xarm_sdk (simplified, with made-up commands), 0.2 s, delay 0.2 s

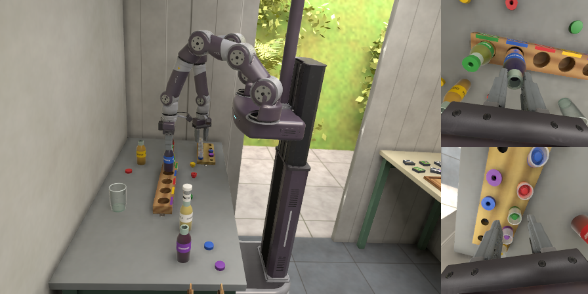R 277 -287 91, -1 0 -100, 87 50 -1, 43. L 431 15 170, 0 0 -100, 0 100 0, 25. Base. Camera 334 1348 744, -9 -92 -39, -99 7 8
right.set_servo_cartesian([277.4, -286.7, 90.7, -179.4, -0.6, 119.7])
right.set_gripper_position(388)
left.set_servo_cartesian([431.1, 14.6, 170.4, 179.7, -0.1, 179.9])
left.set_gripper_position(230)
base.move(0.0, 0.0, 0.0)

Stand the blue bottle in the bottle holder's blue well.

right.set_servo_cartesian([277.4, -286.8, 76.7, -179.4, -0.6, 119.7])
left.set_servo_cartesian([430.8, 15.0, 140.0, 179.7, -0.1, 179.9])
left.set_gripper_position(0)
